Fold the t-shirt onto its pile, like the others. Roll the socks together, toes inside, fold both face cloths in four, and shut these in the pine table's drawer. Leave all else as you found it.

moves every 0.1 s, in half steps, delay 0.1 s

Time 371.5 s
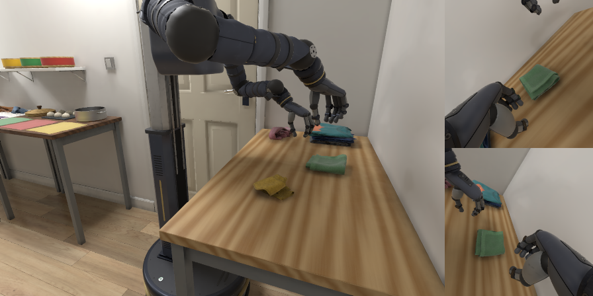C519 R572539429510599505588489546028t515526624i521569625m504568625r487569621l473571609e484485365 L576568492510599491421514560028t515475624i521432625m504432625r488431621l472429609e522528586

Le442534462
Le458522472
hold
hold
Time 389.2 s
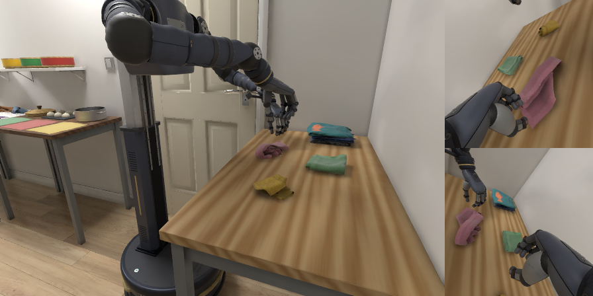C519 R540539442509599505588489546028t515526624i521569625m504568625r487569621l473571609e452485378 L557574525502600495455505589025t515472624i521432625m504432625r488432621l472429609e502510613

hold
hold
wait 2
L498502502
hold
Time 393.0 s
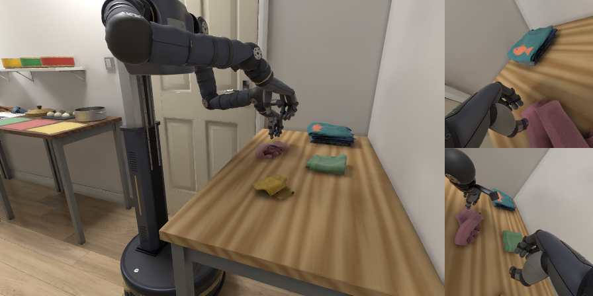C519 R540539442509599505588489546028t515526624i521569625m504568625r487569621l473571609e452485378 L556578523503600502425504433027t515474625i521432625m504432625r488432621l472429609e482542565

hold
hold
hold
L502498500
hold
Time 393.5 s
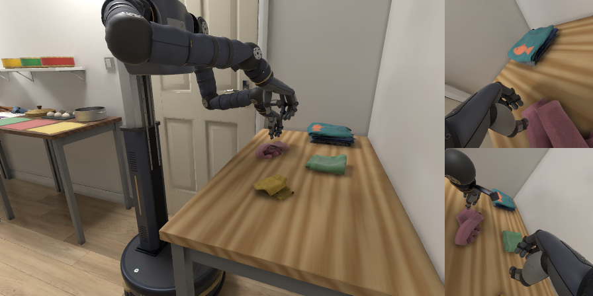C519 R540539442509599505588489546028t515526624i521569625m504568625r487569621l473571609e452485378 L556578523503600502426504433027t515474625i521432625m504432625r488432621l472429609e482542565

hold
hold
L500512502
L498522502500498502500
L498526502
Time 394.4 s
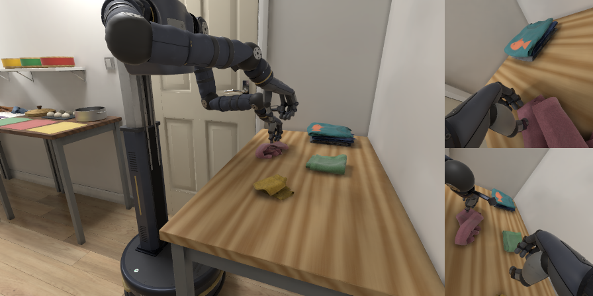C519 R540539442509599505588489546028t515526624i521569625m504568625r487569621l473571609e452485378 L557584524502600502426503433027t515474625i521432625m504432625r488432621l472429609e481542564

hold
hold
hold
L500502500
L500504500
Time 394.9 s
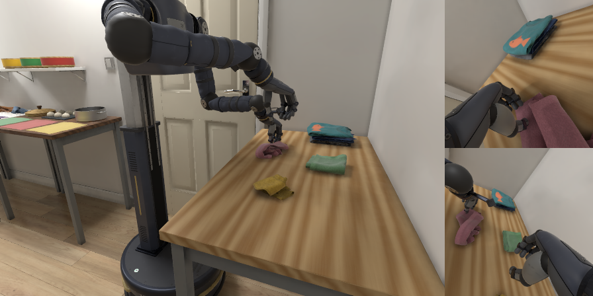C519 R540539442509599505588489546028t515526624i521569625m504568625r487569621l473571609e452485378 L556586524502600502426503433027t515474625i521432625m504432625r488432621l472429609e480542564

L500506500
L500506500
L500508500
Lt499501499
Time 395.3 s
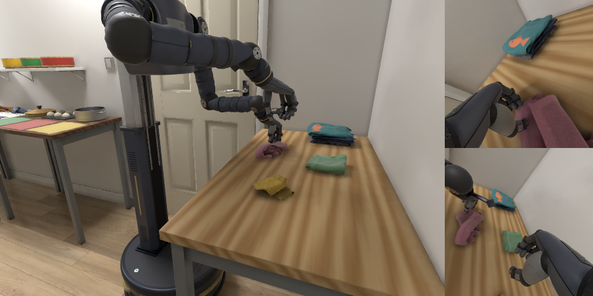C519 R540539442510599505588489546028t515526624i521569625m504568625r487569621l473571609e452485378 L556586524502600502426503433026t515473625i521432625m504432625r488432621l472429609e480542564

hold
L500506502i500500501
Lt500501500
Lt501499500m500501500r500505500l500505500
Lt501494499i500502499m500502499r500506500l500506500
Lt501491499i500504499
Lt501493499i500503499m500502500
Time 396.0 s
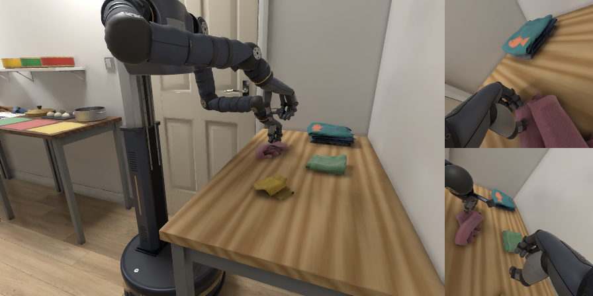C519 R540539442510599505588489546028t515526624i521569625m504568625r487569621l473571609e452485378 L556587524502600502426503433025t515473623i521433626m504433625r488435622l472433609e480542564

Lt500498500l500501500
Lr500502500l500502500
Lt500500501i500501500m500502500
L500506500t500501500m500501500
L500506500500500502500r500501500l500501500
Lt500502500m500501500r500501500l500502500
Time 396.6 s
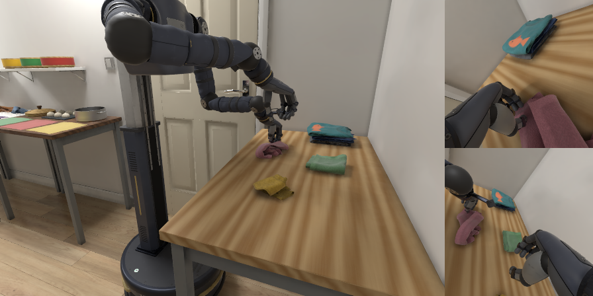C519 R540539442510599505588489546028t515526624i521569625m504568625r487569621l473571609e452485378 L557587524502600502426503433016t516467623i521436625m504436625r488439621l472437609e480542564

L500508502t500502501
Lt500503501i500499500
Lm500500501
L498508500t500502501
Lt500497500i500501500m500501500
Lt500494499i500503500
L500508502t501490497i500506499m500503499r500501500
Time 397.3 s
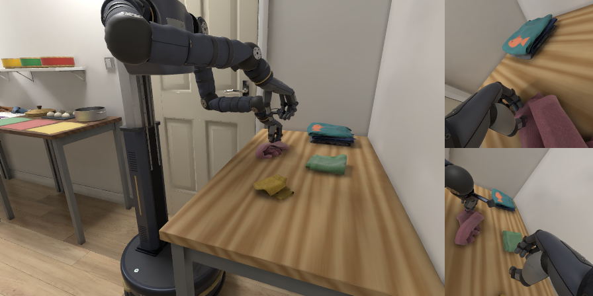C519 R540539442510599505588489546028t515526624i521569625m504568625r487569621l473571609e452485378 L557587524502600502426502433016t515467623i521437624m504437625r488440621l472439609e480542564

Lt501490497m500503499
Li500505499m500503500r500502500l500501500
Lm500502500
L498508500t500496499m500502500l500502500
Lt500495499i500503499m500502500r500501500
L498508500r500501500
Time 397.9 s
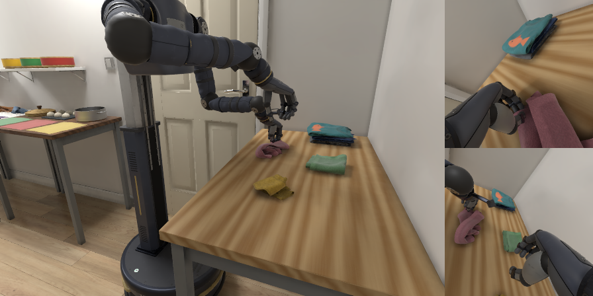C519 R540539442510599505588489546028t515526624i521569625m504568625r487569621l473571609e452485378 L557587524502600502426503433004t516460621i521442624m504440624r488442621l472440609e480542564

Lm500502500l500501500
Li500504499r500502500
L500510502t500495498m500502500l500501500
hold
L500508502m500502500
Li499504499
hold
L500508502t500494498
Li500504499l501501500
hold
Lt501493498
Lm500502500r500501500
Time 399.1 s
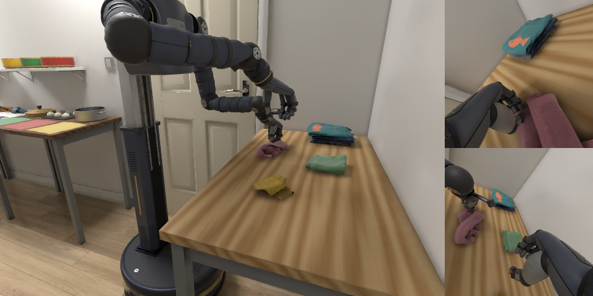C519 R540539442510599505588489546028t515526624i521569625m504568625r487569621l473571609e452485378 L557587524502600502426503433002t516460622i521443624m504443624r488445621l473443609e480542564

Li500504499
hold
Li500505499
Ll500501500
hold
L502500500500500500500t501492498
L500492500500502500500m500502499r500501500e508498510
L496484500502504500500i500505498e510496516
L494474500502506500500t500491497i500506498m500503499l500501500
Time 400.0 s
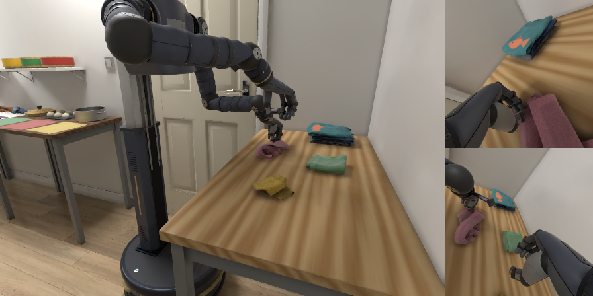C519 R540539442509599505588489546028t515526624i521569625m504568625r487569621l473571609e452485378 L557586524502600502425503433002t516460623i521442625m504443624r488446621l473444609e481542565

L496468500502508498500r500501500
L496466498502506498500i499507498
L496466498502506500500
L498478498500504500500
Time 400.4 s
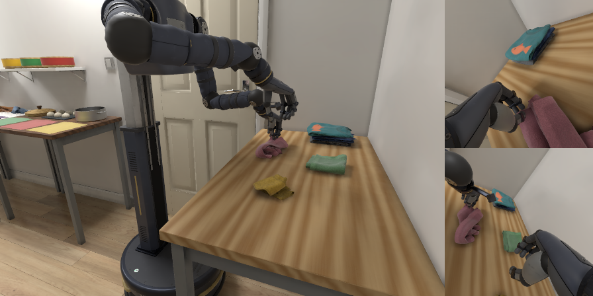C519 R540539442510599505588489546028t515526624i521569625m504568625r487569621l473571609e452485378 L556579524503600503422505437002t516459623i521442625m504443624r488447621l473445609e482541567

L500492500m500503499r500501500l500501500
hold
hold
L500480494502508496500
L498458490504514494500
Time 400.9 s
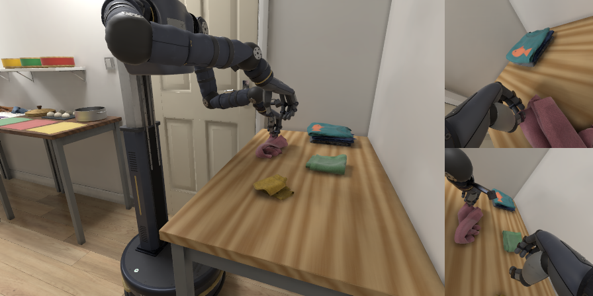C519 R540539442509599505588489546028t515526624i521569625m504568625r487569621l473571609e452485378 L556577524503600503422505438002t516460623i521442625m504444624r488448621l473446609e482541568

L498452488504516492500
L498452488504516492500
L500452488504518492500e518494514
L500452488504518494500e520492514
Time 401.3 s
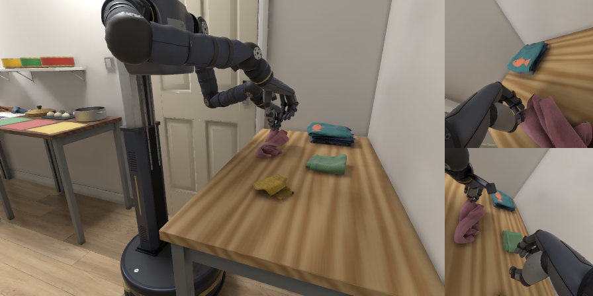C519 R540539442509599505588489546028t515526624i521569625m504568625r487569621l473571609e452485378 L556567522510599505415511448001t516459623i521442625m504444624r488448621l473446609e484541570

L500452488504516494500e518494508
L498452488504516492500t500491497e516494506
L498452488504516492500
L500452488504516492500i500508497
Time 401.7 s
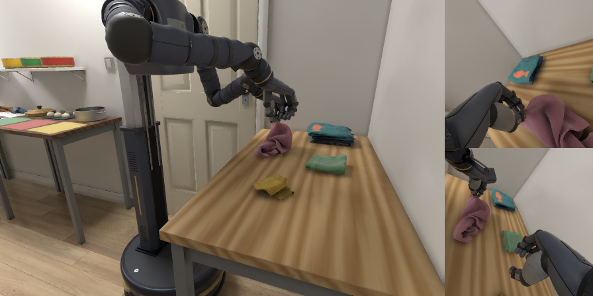C519 R540539442509599505588489546028t515526624i521569625m504568625r487569621l473571609e452485378 L556556519516598507410517460001t516459623i521442625m504444624r488448621l473446609e488539572

L500454482504518492500
L502452478502518490500
L504450478502518490500
L502452478502518490500
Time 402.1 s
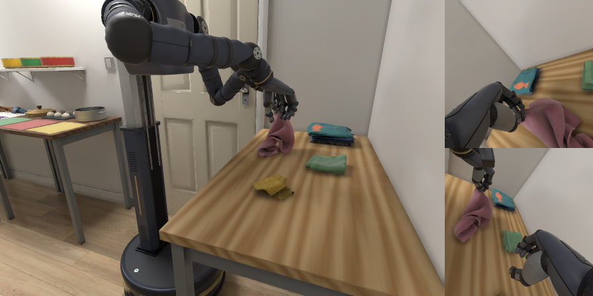C519 R540539442509599505588489546028t515526624i521569625m504568625r487569621l473571609e452485378 L557545515524597507407525472001t517459623i521442625m504444625r488448621l473446609e492538572

L502452476500518488500e526490500
L502452476500518488500e528488500
L504450478502518490500
L504450478502518490500
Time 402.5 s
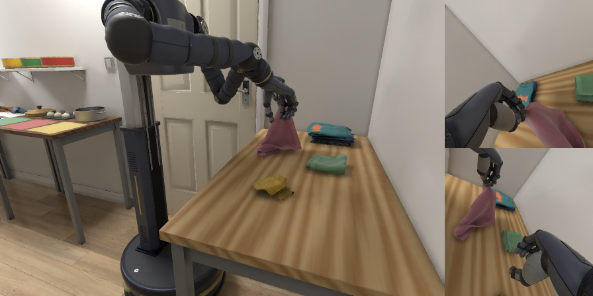C519 R540539442509599505588489546028t515526624i521569625m504568625r487569621l473571609e452485378 L557535510533594504407533486001t517459623i521442625m504444625r488448621l473446609e497536572

L504452476502518490500
L502452476502518490500
L502454480500516490500
L504456484498512490500
